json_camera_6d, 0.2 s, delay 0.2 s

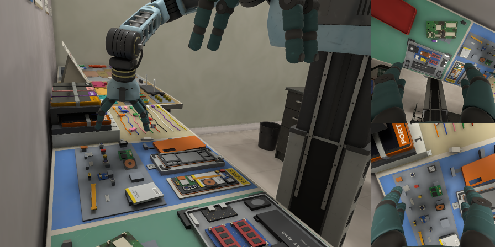R -175 -3 738, -13 85 51, 98 4 17, 112, tips 19 -66 131, 19 66 131, -19 66 131, -19 -66 131. L 73 -93 308, -7 94 32, -70 -28 66, 112, tips 19 66 131, 19 -66 131, -19 -66 131, -19 66 131. Base. Camera 356, 7 -94 -32
{"right": {"position": [-0.175, -0.003, 0.738], "rotation": [-0.124, -0.526, 0.841, 0.984, 0.045, 0.173], "gripper": 0.112, "thumb": [0.019, -0.066, 0.131], "index": [0.019, 0.066, 0.131], "middle": [-0.019, 0.066, 0.131], "ring": [-0.019, -0.066, 0.131]}, "left": {"position": [0.073, -0.093, 0.308], "rotation": [-0.713, 0.175, -0.679, -0.697, -0.278, 0.660], "gripper": 0.112, "thumb": [0.019, 0.066, 0.131], "index": [0.019, -0.066, 0.131], "middle": [-0.019, -0.066, 0.131], "ring": [-0.019, 0.066, 0.131]}, "base": [0.000, 0.000, 0.000]}

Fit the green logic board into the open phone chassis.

{"right": {"position": [-0.169, 0.031, 0.745], "rotation": [-0.355, -0.583, 0.731, 0.914, -0.053, 0.401], "gripper": 0.112, "thumb": [0.019, -0.066, 0.131], "index": [0.019, 0.066, 0.131], "middle": [-0.019, 0.066, 0.131], "ring": [-0.019, -0.066, 0.131]}, "left": {"position": [0.072, -0.093, 0.308], "rotation": [-0.713, 0.175, -0.679, -0.698, -0.278, 0.660], "gripper": 0.112, "thumb": [0.019, 0.066, 0.131], "index": [0.019, -0.066, 0.131], "middle": [-0.019, -0.066, 0.131], "ring": [-0.019, 0.066, 0.131]}, "base": [0.000, 0.000, 0.000]}
